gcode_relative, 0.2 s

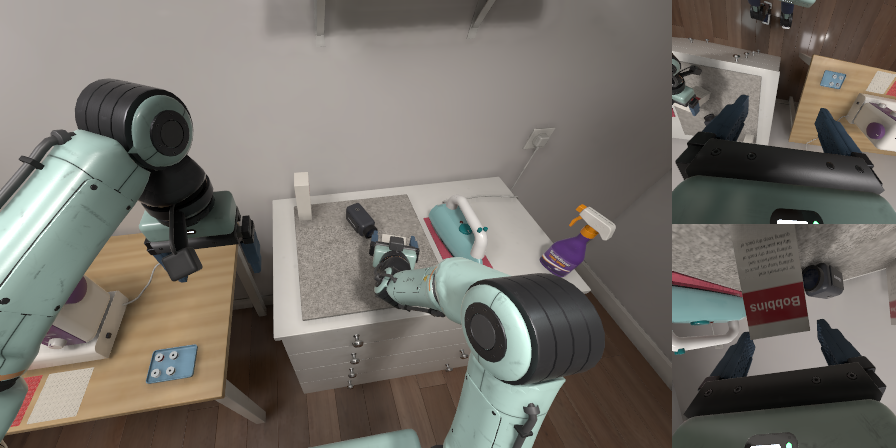R 474 -236 145, 84 -30 -44, 34 94 0, 88. L 281 122 400, 0 0 -100, 0 100 0, 94. Camera 32 -12 753, 65 -10 -76, -15 -99 0

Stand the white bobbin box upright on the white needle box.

T1 G91 G1 X1.7 Y-1.2 Z-18.4 A0.0 B0.0 C0.0 S85.0
